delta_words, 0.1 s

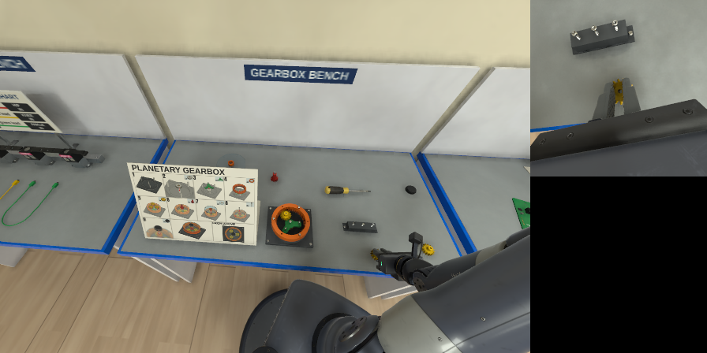R 388 699 210, -1 83 56, 100 -1 2, 15. Base. Camera 752, 0 80 61, 100 0 0

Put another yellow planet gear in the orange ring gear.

R left 39 up 21 away 25 ccw 7 close 8 B500500500
